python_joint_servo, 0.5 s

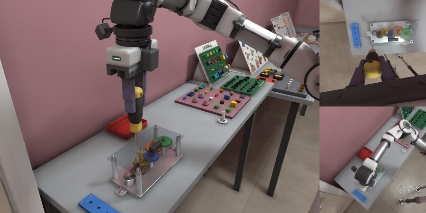R joints -19 112 -78 94 -68 100 -92, 410 470 1060, 2 0 -100, 49 -87 1, 31. Torso joints 590. Base. Camera 12 692 1275, 73 -52 -44, -58 -82 1
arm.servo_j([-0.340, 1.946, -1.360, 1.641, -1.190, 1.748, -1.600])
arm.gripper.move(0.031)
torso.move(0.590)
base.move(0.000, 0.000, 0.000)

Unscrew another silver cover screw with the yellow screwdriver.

arm.servo_j([-0.343, 1.996, -1.412, 1.619, -1.135, 1.715, -0.436])
arm.gripper.move(0.022)
